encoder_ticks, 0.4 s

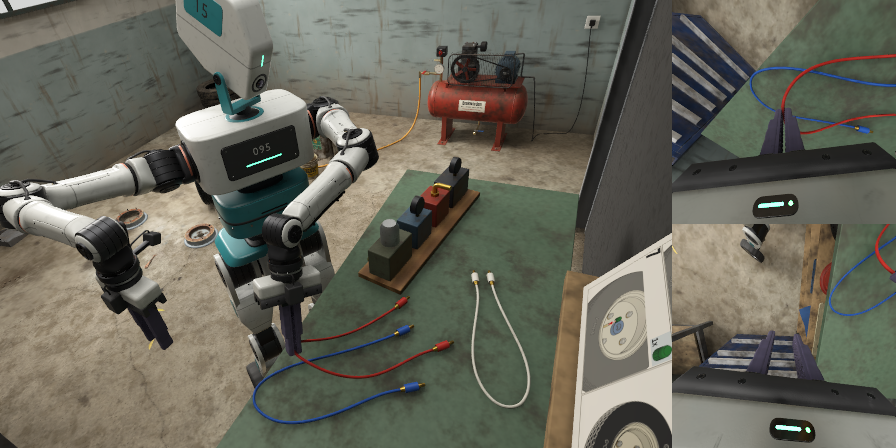R joints 129 67 -122 102 -75 92 -86, 430 -385 198, 0 0 -100, 89 45 0, 34. L joints 97 -10 -99 56 -88 68 67, 557 -153 127, 26 -21 -94, 5 98 -21, 5. Torso joints 397. Base. Camera 1117 -284 853, -72 35 -60, 50 86 -11
3521,2812,662,3203,1196,3098,1066,34,3148,1930,918,2688,1050,2818,2805,5,397,0,0,2048

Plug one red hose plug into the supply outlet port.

3521,2812,662,3203,1196,3098,1066,34,3095,1917,859,2781,991,2764,2960,0,397,0,0,2048
